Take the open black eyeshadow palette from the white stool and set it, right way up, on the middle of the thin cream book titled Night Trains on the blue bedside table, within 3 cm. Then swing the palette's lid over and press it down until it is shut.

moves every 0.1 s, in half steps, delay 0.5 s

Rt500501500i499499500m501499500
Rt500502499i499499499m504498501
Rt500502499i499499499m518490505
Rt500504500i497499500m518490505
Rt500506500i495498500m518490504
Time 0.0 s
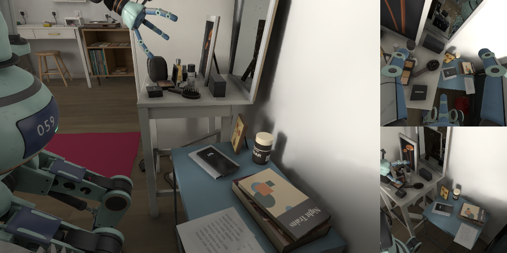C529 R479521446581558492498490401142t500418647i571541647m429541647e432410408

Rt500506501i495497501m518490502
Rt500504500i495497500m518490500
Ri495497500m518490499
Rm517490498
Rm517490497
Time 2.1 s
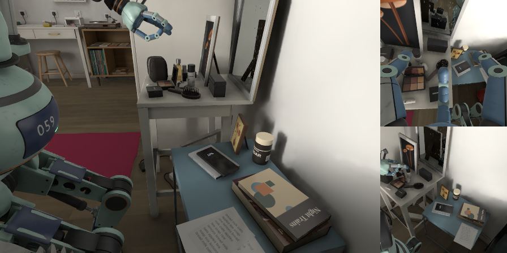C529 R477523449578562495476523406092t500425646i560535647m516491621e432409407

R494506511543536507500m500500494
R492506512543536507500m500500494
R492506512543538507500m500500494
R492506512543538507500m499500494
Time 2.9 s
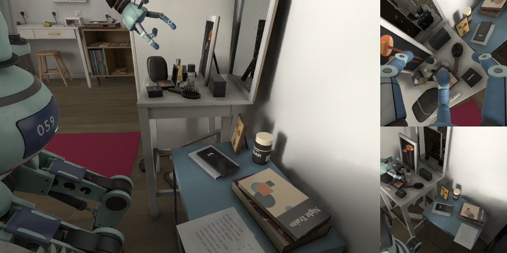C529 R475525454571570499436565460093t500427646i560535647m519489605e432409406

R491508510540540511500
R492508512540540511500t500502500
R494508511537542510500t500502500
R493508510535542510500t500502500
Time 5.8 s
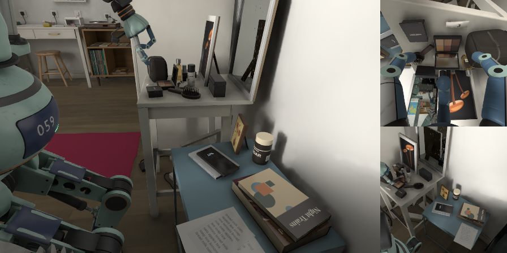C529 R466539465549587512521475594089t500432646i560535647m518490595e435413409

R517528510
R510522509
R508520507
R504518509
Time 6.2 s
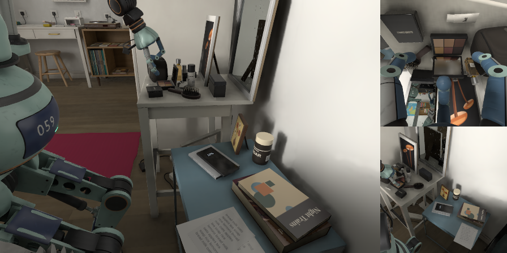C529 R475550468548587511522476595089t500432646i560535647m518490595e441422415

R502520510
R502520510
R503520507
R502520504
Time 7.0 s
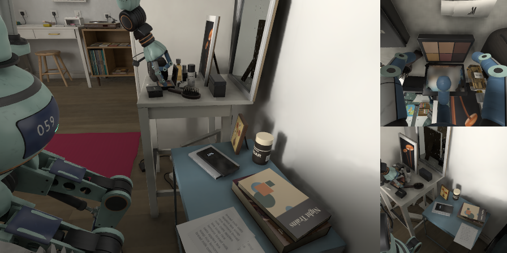C529 R481562472549587510522477595089t500432646i560534647m518490595e445433422

hold
Rt500505500i488493501
Rt500513502
Ri489493501
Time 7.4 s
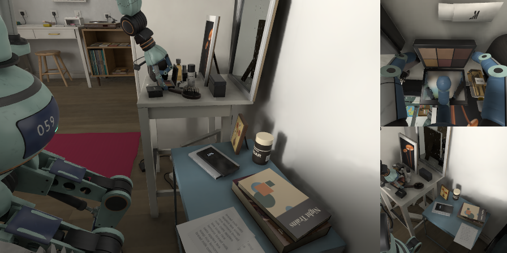C529 R481566472549587510522477595089t500432646i560534647m518490595e445436423

Rt500512502i488492500
Rt500512501i486489500
hold
Rt500510500i488488500
hold
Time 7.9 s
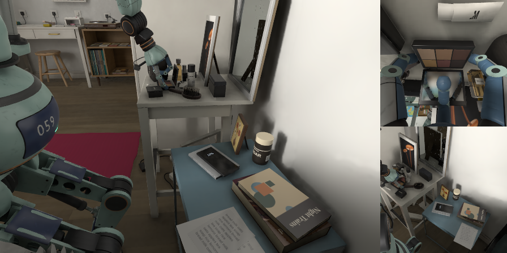C529 R481566472549587510521476595080t500438647i552532647m518490595e445436423

Ri489487500
hold
hold
R500488500
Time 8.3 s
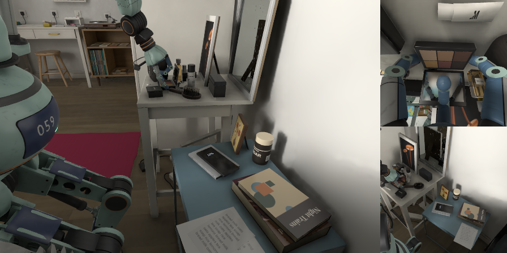C529 R481566472549587510521477595078t500441648i550534647m518490595e445436423

R499472498
R498454495
R496444491
R494442487
R494446483
R495460485
R497474488
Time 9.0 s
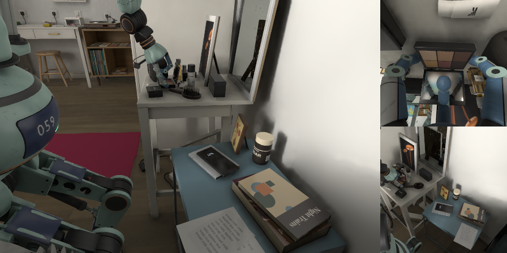C529 R481563472549587510521476595078t500441648i550534647m518490595e445433422

R499486494
R499494498
hold
hold
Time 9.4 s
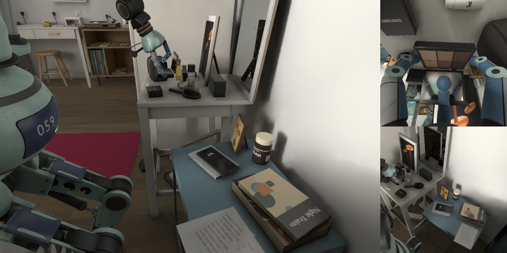C529 R480551469549587511521476595078t500440648i550534647m518490595e443423416

hold
R510498487500502500500
R519496469500506500500
R533496450500508500500
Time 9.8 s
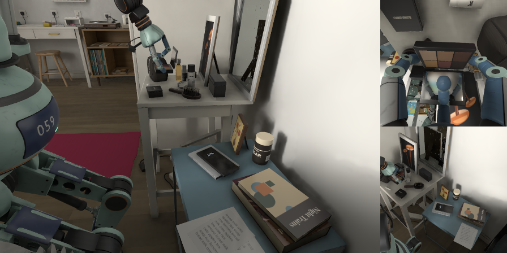C529 R479547468549587511521476595078t500440648i550534647m518490595e442420413

R540496438500508500500
R552494424500510500500
R556496416498512501500
R559498412497514499500
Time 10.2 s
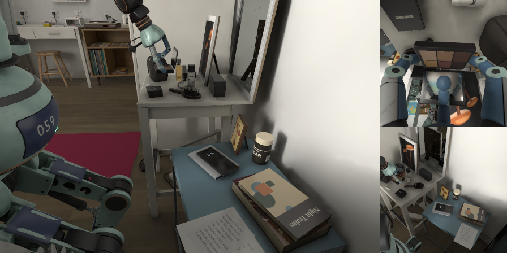C529 R481547466549587510523476594078t500440648i550534647m518490595e443420413

R557498413499514498500
R557502413499514498500
R558504410499514498500
R557506413498514501500
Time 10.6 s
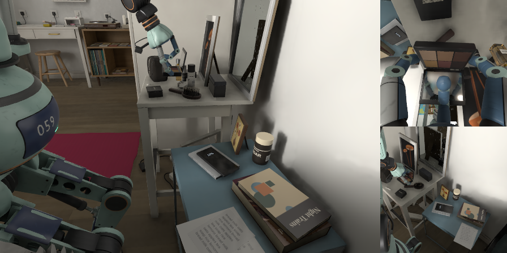C529 R491546451550587507529476593078t500440648i550534647m518490595e448417406

R558508410498514501500
R561510411499514498500
R559512412499516498500
R557516413497516499500
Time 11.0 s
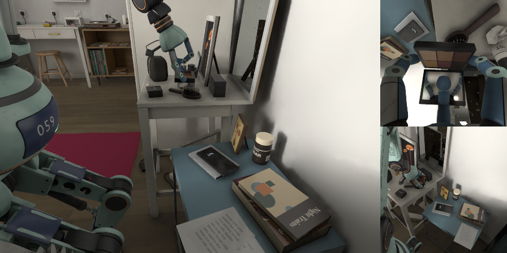C529 R504546431551586501538476589078t500440648i550534647m518490595e454414396

R556518416497516499500
R556522416499518498500
R556526416499518498500
R556530416500518500500
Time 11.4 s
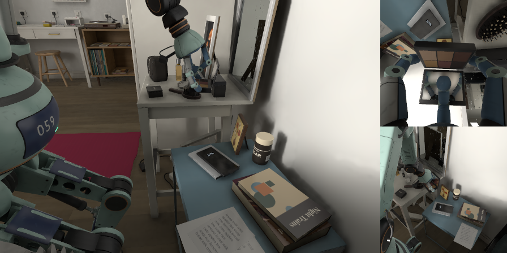C529 R517548411550586495548477585078t500440648i550534647m518490595e462414388

R555534418498516501500
R555538418497516499500
R554540419499516498500
R552540420499514498500
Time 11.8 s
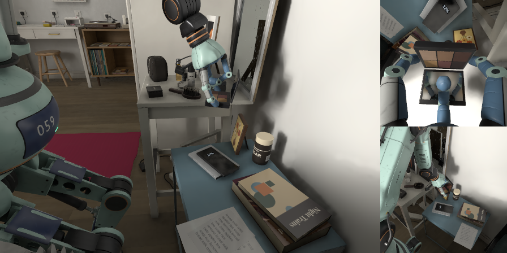C529 R529553392550586488558477578078t500440648i550534647m518490595e470418380

R554542419499514498500
R554544421499514498500
R552548424499514498500
R548556430500516500500
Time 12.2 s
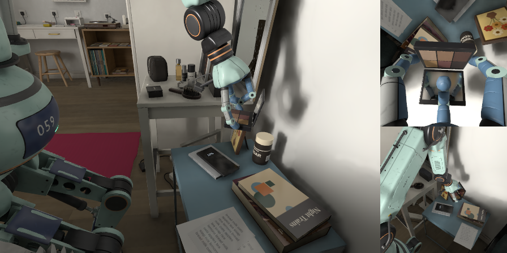C529 R542561374548586481568478570078t500440648i550534647m518490595e479426373

R544564437498514501500
R536564449497512499500
R527558462499512498500
R516542477499508498500
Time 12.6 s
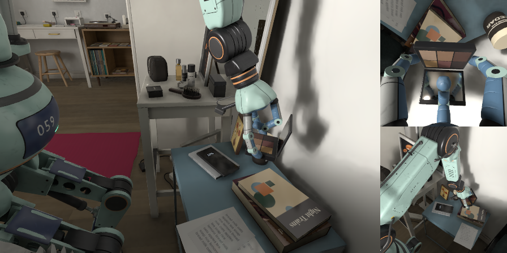C529 R554571356546586476575477563078t500440648i550534647m518490595e487437365

R510528487499504498500
R505514496
R502506499
R500502500
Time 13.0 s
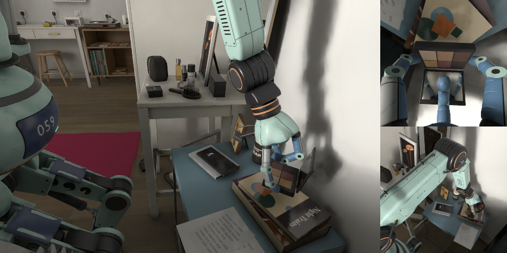C529 R562585343543585471581478555078t500440648i550534647m518490595e495452358

hold
hold
hold
R500500500
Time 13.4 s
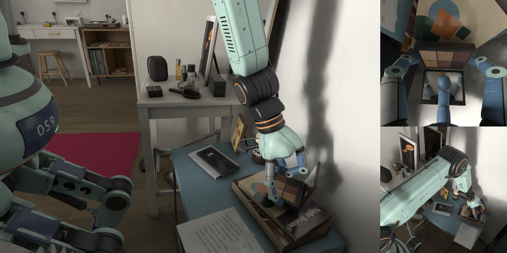C529 R564590340543585469582477552078t500440648i550534647m518490595e497460357

R498504501
R496508500
R496508500
R496508500
R496508500
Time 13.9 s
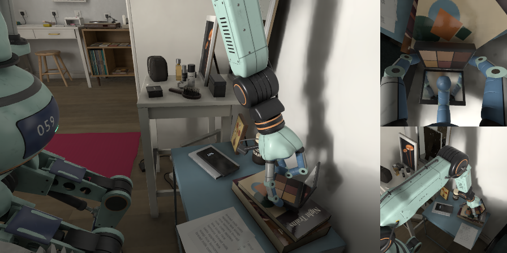C529 R564590340543585469582477552078t500440648i550534647m518490595e497460357

R497508499
R497508499
R500508500
R501508502
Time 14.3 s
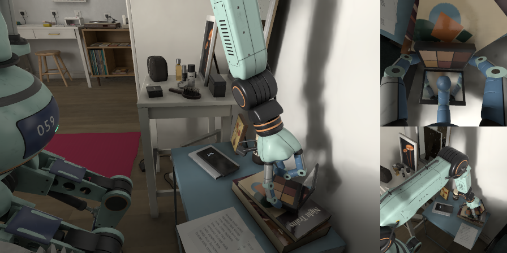C529 R564592340543585469582477552078t500440648i550534647m518490595e497461357

R500500500
R500498500
hold
hold
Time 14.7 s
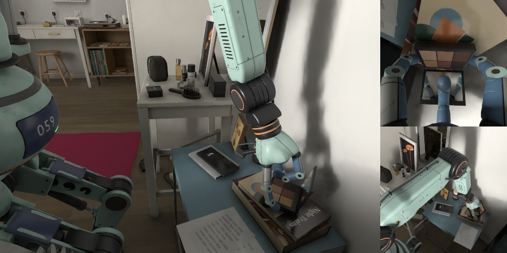C529 R563594340543585469582477552078t500440648i550534647m518490595e497463357

hold
hold
Rt500500499i505502500
Rt500489496i510506500
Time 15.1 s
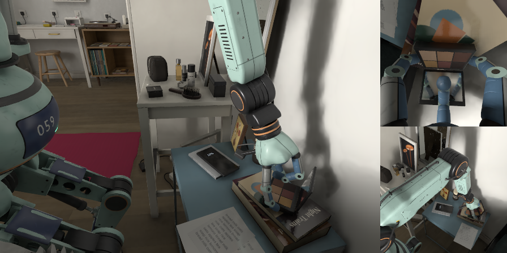C529 R563594340543585469582478552077t500440648i549534647m518490595e497463357

Ri511506499
Rt500489495i509505498
Rt500499499i502498500
Rt500504501i498496500
Rt500504503i496494501
Ri494491500
Rt500500501i498496500
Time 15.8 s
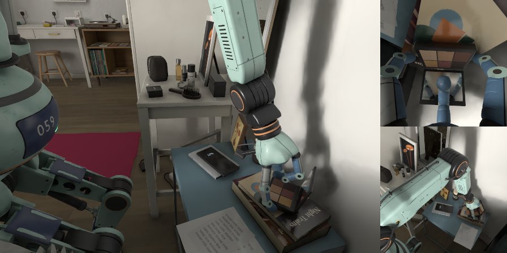C529 R563594340543585469582477552091t500431644i559539647m518490595e497463357

Rt500499500
Ri502503500
Rt500501500i503505500
R500498500t500501500i504507500
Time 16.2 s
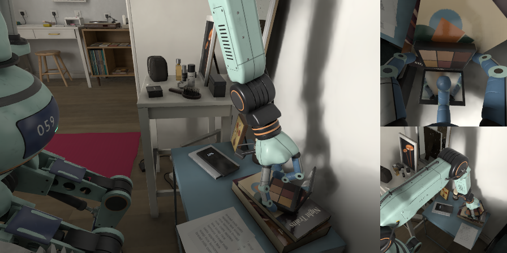C529 R563594340543585469582477552088t500432645i558535647m518490595e497463357

R500486500503502501500t500501500i504506500
R502470499t500501500i501501500
R503452497503502501500i499496500
R505438496504502500500i498495500
R508434494504502500500
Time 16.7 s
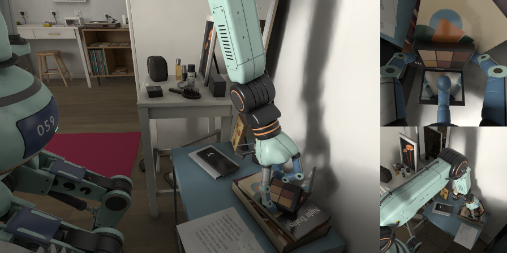C529 R563594340543585469582477552088t500432646i557535647m518490595e497463357

R509436491504502500500t500499500
R509454491i500499500
R506470495503500501500
R504484498
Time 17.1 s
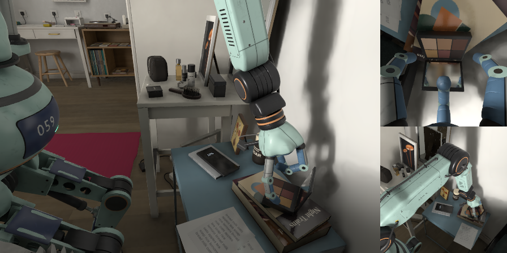C529 R563586339542586471583477551088t500434646i559536647m518490595e496457356

R502492499
hold
hold
R506516495t500501501i490494500m471516543
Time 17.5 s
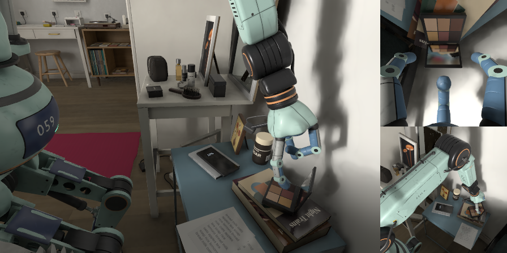C529 R565574338542587473584475549088t500433646i558534647m518490595e493447354

R513532490498502501500m452527552
R512540492i490494500m454526542
R505542498i490494500
R498538501i490494500
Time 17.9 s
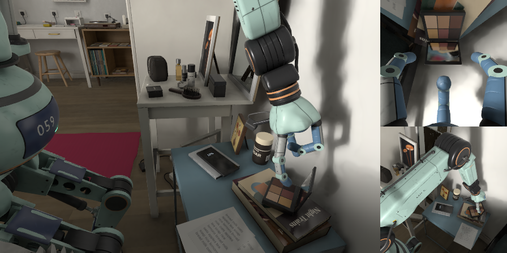C529 R566572338542587473584475549088t500432646i559534647m518490595e492445354

R495530504t500502499i490494500
R487520510501500502500t500513499i490494500
R478508514502500504500t500518500i490494500
R471500519505500506500t500517500i495498500
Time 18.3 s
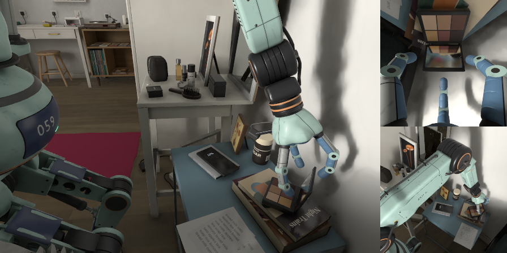C529 R568579336541587472584476548083t500434647i548528647m476513645e494451354

R464496523507500510500t500512500i496498500
R458496528508500514500t500512500
R452502530511500515500t500505500m501500500
R454512529512500517500t500507499i489494497m510495498
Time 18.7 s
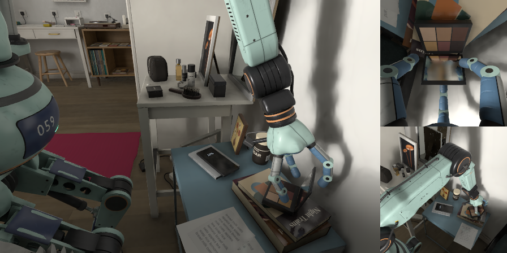C529 R565585338540587472584477548074t500441646i536521647m470517646e496456354

R458524528511500519500t500505500i499499500m500500501
R466534522509500516500t500508499i492495498m507496498
R474536516508500512500t500502501i505502501m495502501
R484528509505500506500
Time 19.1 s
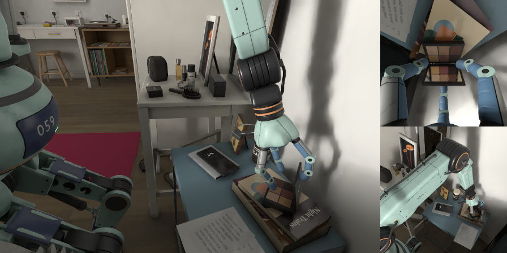C529 R557585343533592477586481547059t500459647i531518647m470517646e495452356

R492524506503500503500i505503501m495503501
R496522502
R498522501501500502500
R497522499
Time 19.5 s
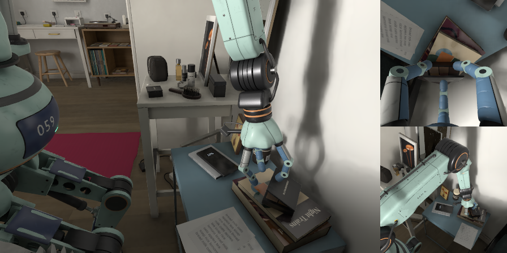C529 R549590349523596484588487546048t500465646i526515646m474515646e495452357

R497528499
hold
R496518500m499502503
R494502501m498503504
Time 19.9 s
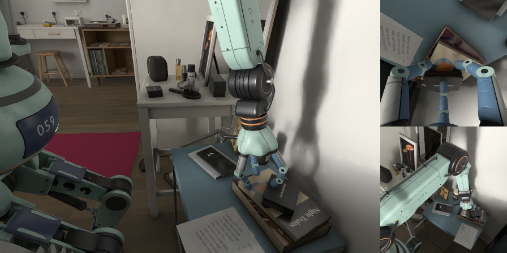C529 R547595350520597486588488546053t500465647i530517646m470517646e496456357

R493484499m498504505
R496472500
R497468499m501500500
R498480501
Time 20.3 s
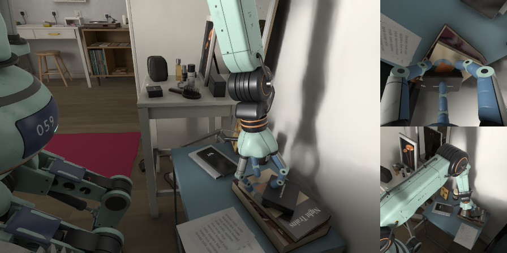C529 R547596350521597486588488546052t500465647i530517646m471515643e496458357

hold
Rm500499499
hold
R500498500t500495499i505503500m495502499
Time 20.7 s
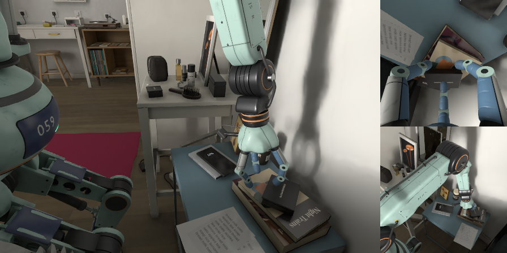C529 R547592350519597486588489546055t500465647i530517646m468519648e495454357

R500486500498500496500t500483499i515509500m485508500
R498472501495500494500t500472500i524514500m476514500
R496456502494500492500t500466500i531518500m469518500
R495442502492500488500t500470500i525514500m475514500
R490432507492500486500i518511499m482511499
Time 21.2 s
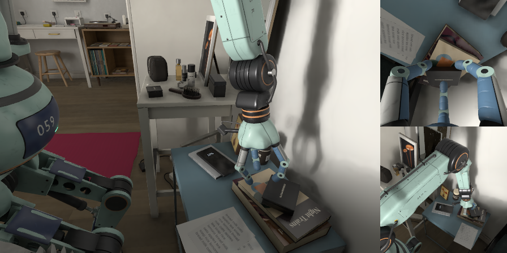C529 R547590350519597486588489546054t500465647i530517646m470518647e495452357

R487426510489500485500m491505499
R485430511489500485500t500497499
R484440509492500486500t500499500
R488458508494500492500
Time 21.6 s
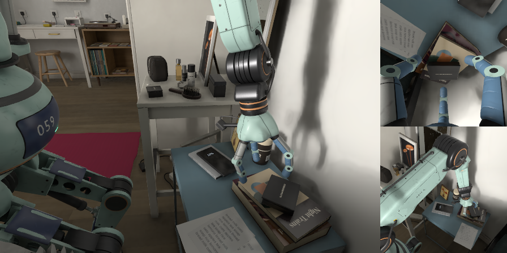C529 R546584350523596484588487546107t500437647i553530648m447530648e493447358

R493474503496502495500
R496486502
R498494501499500498500
hold
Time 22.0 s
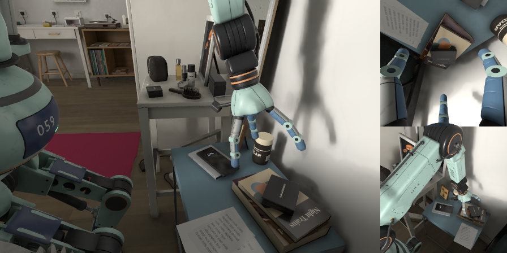C529 R544569352534591477586480547142t500419647i571541647m429541646e486433361

hold
hold
hold
hold
